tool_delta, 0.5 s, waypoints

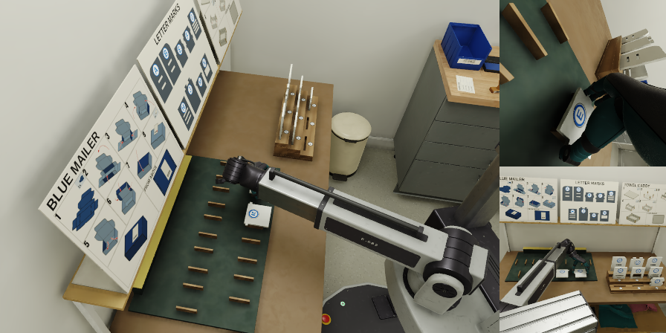R 66 1105 898, 41 91 -7, 17 0 99, 92, tips 15 -7 122, 21 100 120, 4 99 124, -12 97 119, -28 96 102. Base. Camera 1139, 2 75 67, 100 -3 0

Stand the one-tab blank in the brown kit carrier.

R467518498499512500484t501515502i500490502m500495499r500496500l500498501 B500500500
